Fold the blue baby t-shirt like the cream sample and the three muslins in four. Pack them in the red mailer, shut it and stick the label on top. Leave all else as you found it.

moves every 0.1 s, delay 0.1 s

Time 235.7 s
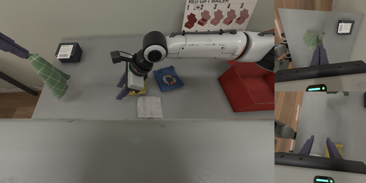C562 R478610307453588497497502600050e585545300 L405568322509597523480479596002e363531246 E500562

L526487490503509500500e501495500
L526488489504508500500
L525490490504508500500
L516495494
hold
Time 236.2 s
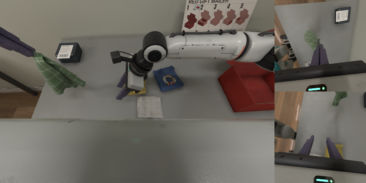C562 R478610307453588497497502600050e585545300 L418562316511595528494472596002e363529247 E500562

hold
L500500500
L500500500500501500500
hold
hold
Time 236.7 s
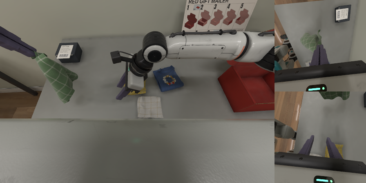C562 R478610307453588497497502600050e585545300 L418562316512595528495473596002e363529248 E500562

hold
hold
hold
hold
hold
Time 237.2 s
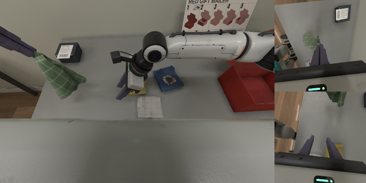C562 R478610307453588497497502600050e585545300 L418562316512595528495473596002e363529248 E500562

hold
hold
hold
hold
hold
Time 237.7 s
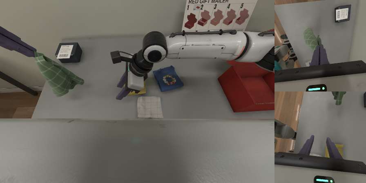C562 R478610307453588497497502600050e585545300 L418562316512595528495473596002e363529248 E500562

hold
hold
hold
hold
hold
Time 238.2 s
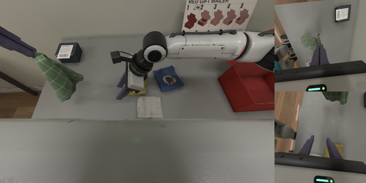C562 R478610307453588497497502600050e585545300 L418562316512595528495473596002e363529248 E500562

hold
hold
hold
hold
hold
